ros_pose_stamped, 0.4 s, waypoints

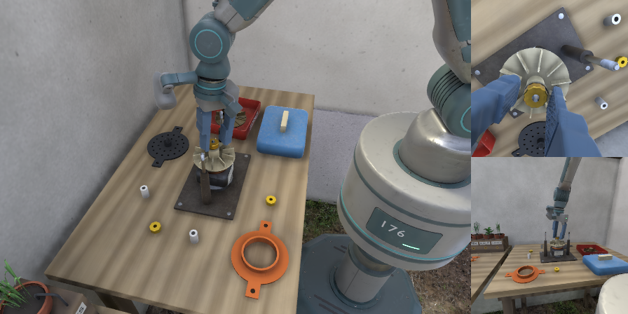R 281 -466 140, 10 -6 -99, 86 -50 12, 36. Base. Camera 711 -124 620, -61 -38 -69, -52 85 0
pose: {position: {x: 0.2810, y: -0.4663, z: 0.1399}, orientation: {x: 0.866, y: 0.497, z: 0.031, w: 0.052}}
gripper: {position: 0.0363}
base: {forward: 0.0000, left: 0.0000, turn_left: 0.000}

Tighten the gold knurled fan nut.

pose: {position: {x: 0.2830, y: -0.4549, z: 0.1401}, orientation: {x: 0.613, y: 0.787, z: 0.056, w: 0.040}}
base: {forward: 0.0000, left: 0.0001, turn_left: 0.000}
